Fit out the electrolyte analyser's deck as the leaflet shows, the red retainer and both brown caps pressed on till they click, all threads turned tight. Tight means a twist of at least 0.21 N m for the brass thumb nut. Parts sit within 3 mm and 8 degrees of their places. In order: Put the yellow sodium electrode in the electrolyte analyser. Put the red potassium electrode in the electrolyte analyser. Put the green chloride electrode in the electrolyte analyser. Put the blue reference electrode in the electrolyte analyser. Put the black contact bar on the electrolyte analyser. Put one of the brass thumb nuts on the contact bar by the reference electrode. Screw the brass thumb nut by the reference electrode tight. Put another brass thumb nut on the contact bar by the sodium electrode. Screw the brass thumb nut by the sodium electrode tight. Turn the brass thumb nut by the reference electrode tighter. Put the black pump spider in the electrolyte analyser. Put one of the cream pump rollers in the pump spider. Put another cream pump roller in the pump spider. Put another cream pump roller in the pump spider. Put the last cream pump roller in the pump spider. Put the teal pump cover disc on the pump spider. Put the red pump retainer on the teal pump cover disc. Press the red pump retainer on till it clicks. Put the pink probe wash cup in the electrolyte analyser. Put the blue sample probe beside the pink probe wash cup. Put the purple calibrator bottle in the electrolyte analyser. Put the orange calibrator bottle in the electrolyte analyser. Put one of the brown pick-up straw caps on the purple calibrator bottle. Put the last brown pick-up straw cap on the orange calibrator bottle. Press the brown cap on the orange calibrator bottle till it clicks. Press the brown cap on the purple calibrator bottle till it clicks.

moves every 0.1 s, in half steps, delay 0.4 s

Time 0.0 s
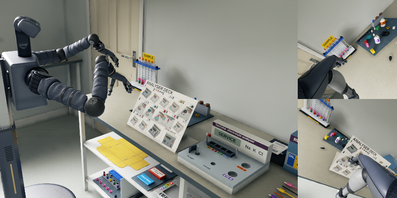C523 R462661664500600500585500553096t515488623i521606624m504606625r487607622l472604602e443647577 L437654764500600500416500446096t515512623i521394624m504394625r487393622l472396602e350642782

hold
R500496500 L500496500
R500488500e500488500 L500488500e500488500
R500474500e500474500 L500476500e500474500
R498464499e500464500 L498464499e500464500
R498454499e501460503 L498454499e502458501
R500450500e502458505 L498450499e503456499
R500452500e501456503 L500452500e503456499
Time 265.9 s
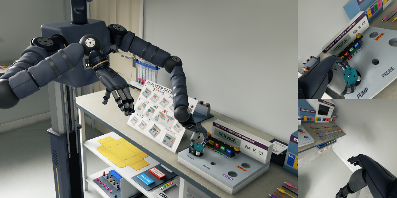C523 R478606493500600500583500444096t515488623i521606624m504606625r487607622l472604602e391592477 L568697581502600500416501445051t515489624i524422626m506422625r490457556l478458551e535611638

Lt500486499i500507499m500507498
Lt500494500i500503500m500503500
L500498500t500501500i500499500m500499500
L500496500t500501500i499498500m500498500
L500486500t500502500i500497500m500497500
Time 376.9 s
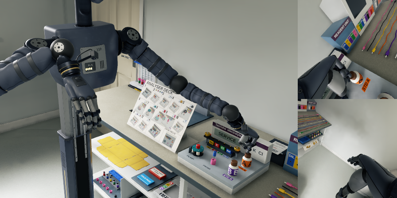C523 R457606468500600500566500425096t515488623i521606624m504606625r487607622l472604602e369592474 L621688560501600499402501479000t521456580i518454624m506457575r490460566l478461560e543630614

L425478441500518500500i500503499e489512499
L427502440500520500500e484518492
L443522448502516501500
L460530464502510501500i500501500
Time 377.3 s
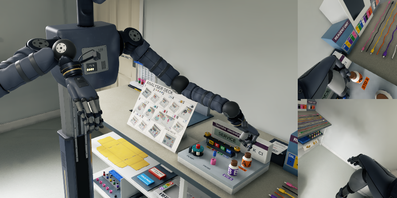C523 R458606468500600500566500425096t515488623i521606624m504606625r487607622l472604602e369592474 L620684558500600500402500480000t521456580i517449625m506457575r490460566l478461560e543630616

L477528479500506500500
L490520493
hold
hold
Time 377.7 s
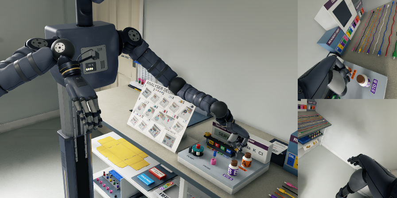C523 R457606468500600500566500425096t515488623i521606624m504606625r487607622l472604602e369592474 L604681545500600500400500494000t521456580i517451625m506457575r490460566l478461560e540633615

hold
hold
L500510500
L499518502499500502500
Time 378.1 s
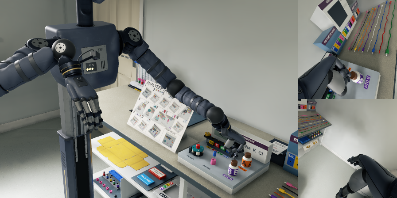C523 R458606468500600500566500425096t515488623i521606624m504606625r487607622l472604602e369592474 L601686542500600500400500497000t521456580i517453624m506457575r490460566l478461560e539635614

L497520501
L500516500
L498522499
L498528499i500497501
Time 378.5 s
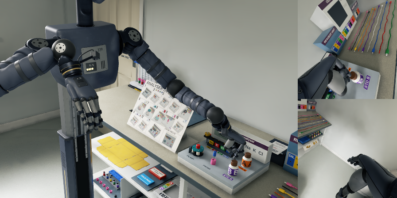C523 R458606468500600500566500425096t515488623i521606624m504606625r487607622l472604602e369592474 L601686542500600500400500497000t521456580i517453624m506457575r490460566l478461560e538635614

L498536499i500497501
L497540501
L494540499i499497501
Li499494502
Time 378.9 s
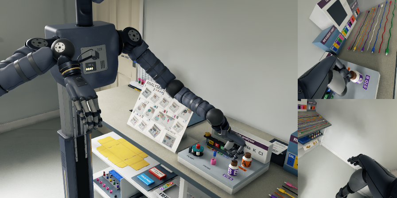C523 R457606468500600500566500425096t515488623i521606624m504606625r487607622l472604602e369592474 L601688543500600499400500497000t521456580i518454624m506457575r490460566l478461560e538635613

Li499493502
Li499492503
L494538499i498491503
L493530501i498491503
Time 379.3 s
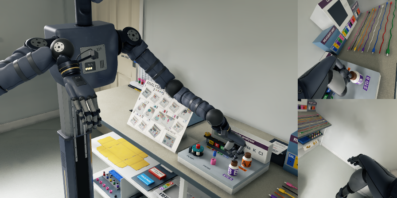C523 R457606469500600500566500425096t515488623i521606624m504606625r487607622l472604602e369592474 L602689543502600498400501496000t521456580i518456623m506457575r490460566l478461560e538635613

L489518503i499493502
L485500508i499492502
L478478516
L467448524i499493502
L461422527i500503500e514492543
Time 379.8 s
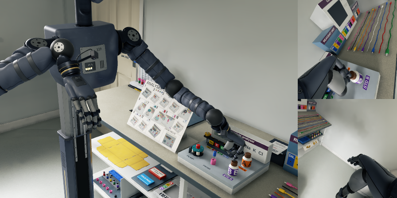C523 R457606469500600500566500425096t515488623i521606624m504606625r487607622l472604602e369592474 L601688543501600498400501496000t521456580i518454624m506457575r490460566l478461560e538635613

L461422527i501506499e514488539
L466434523e511490531
L476450517i501504499
L483466511i500501500
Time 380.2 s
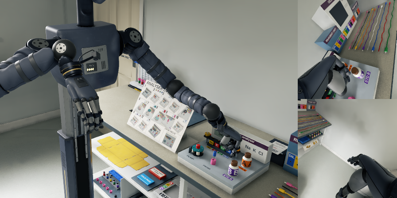C523 R458606468500600500566500425096t515488623i521606624m504606625r487607622l472604602e369592474 L596681546500600500400500497000t521456580i516444627m506457575r490460566l478461560e538636619

L492480507
hold
hold
hold
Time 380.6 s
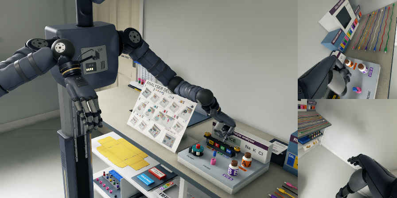C523 R458606468500600500566500425096t515488623i521606624m504606625r487607622l472604602e369592474 L590668550500600499400500497000t521456580i518453624m506457574r490460566l478461560e540635626

hold
hold
hold
L498502499
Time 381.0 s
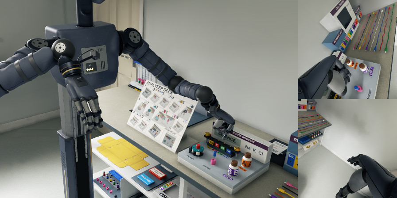C523 R458606468500600500566500425096t515488623i521606624m504606625r487607622l472604602e369592474 L589667551500600500400500497000t521456580i517453624m506457574r490460566l478461560e541634627

hold
hold
L500500500
hold
Lt500500502i499496501
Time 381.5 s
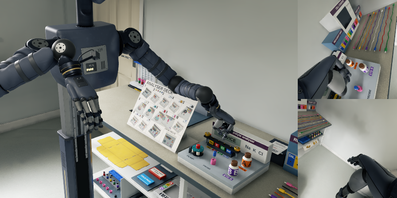C523 R458606468500600500566500425096t515488623i521606624m504606625r487607622l472604602e369592474 L589667551499600500400499497000t521456580i517453624m506457574r490460566l478461560e541634627

Lt499501515i499482504m500499511r500501505l500501501
Lt497517537i498464504m499490532r499499525l501503514
Lt495545541i502452501m498462547r498473550l498490538
Lt495551526i504457497m498441537r498445549l495456546
Lt497540506i502474496m499448517r498437527l493435527
Li503488497r500464506l496451506
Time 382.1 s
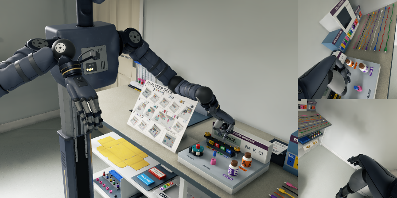C523 R458606468500600500566500425096t515488623i521606624m504606625r487607622l472604602e369592474 L589667551499600500400499497000t521456590i517445627m506457581r490461570l478462561e540634626

Lt500507498r500483498l499476494
Lr500493499l500490495
hold
Lt500501500
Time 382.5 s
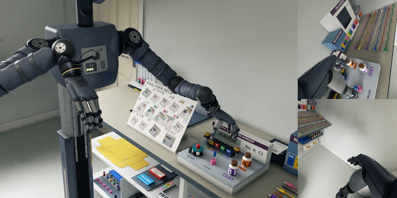C523 R458606468500600500566500425096t515488623i521606624m504606625r487607622l472604602e369592474 L589667551499600500400499497094t515508624i519398625m504399626r487404623l472411609e540634626

hold
hold
hold
hold
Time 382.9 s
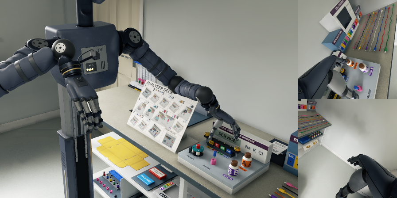C523 R458606468500600500566500425096t515488623i521606624m504606625r487607622l472604602e369592474 L589667551499600500400499497096t515512623i521395624m504394625r488394622l472396602e540634626

hold
hold
hold
hold
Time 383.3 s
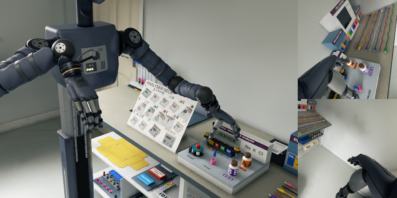C523 R458606468500600500566500425096t515488623i521606624m504606625r487607622l472604602e369592474 L589667551499600500400499497096t515512623i521395624m504394625r488394622l472395602e540634626

hold
hold
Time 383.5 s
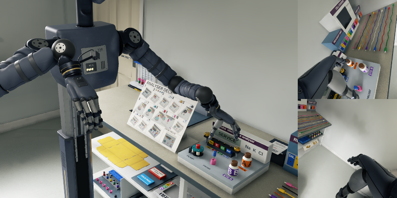C523 R458606468500600500566500425096t515488623i521606624m504606625r487607622l472604602e369592474 L589667551499600500400499497096t515512623i521395624m504394625r488394622l472395602e540634626

hold
hold
hold
hold
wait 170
done
